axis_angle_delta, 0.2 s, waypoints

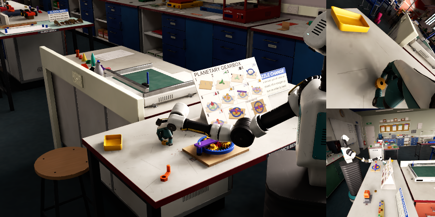R 640 -415 3, 0 0 -100, 77 -64 0, 17, tips 17 23 107, 17 67 108, 6 44 75, -10 40 66, -22 39 60. Base. Camera 170 1209 885, 26 -89 -38, -96 -27 -3

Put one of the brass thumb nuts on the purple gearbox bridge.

gripper: 1.6; thumb: 0.0 0.1 -0.1; index: 0.1 -0.2 -0.1; middle: 0.0 0.0 -0.1; ring: 0.0 0.0 0.0; little: 0.0 0.0 -0.1
base: 0.0 0.0 0.0
